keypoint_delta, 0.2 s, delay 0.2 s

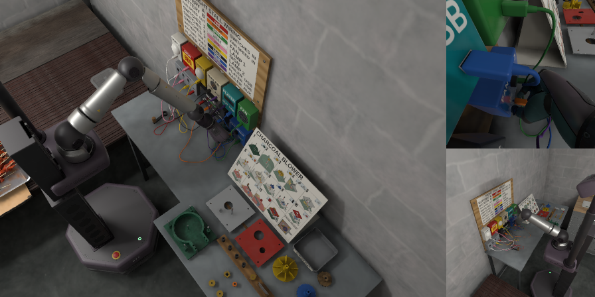R 57 1581 992, 45 79 43, 50 17 -85, 8, tips 16 30 125, 15 63 125, 7 44 70, -10 40 65, -21 39 59. Base. Camera 1634, 1 87 50, 100 -1 0

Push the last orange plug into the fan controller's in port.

R488507483491496512500498507t499501500i499503500m500500504r500500501l500500500 B500500499
